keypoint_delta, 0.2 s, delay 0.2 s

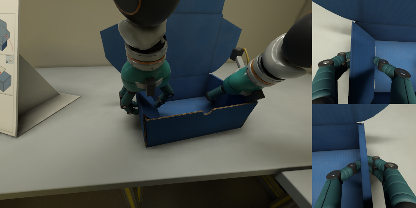R 191 197 318, -8 77 63, 98 -6 20, 4, tips 0 -13 144, 12 8 146, -12 8 146. L -25 182 256, -7 91 41, 97 -3 23, 42, tips 0 30 144, 12 -29 146, -12 -29 146. Base. Head -7 35. Camera 1044, 0 57 82, 100 0 0

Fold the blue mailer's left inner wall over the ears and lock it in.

R500510498504498504495498502t500516493i500487494m500486493 L497504501468501497519498508t500488498i500513498m500514498 B500500500
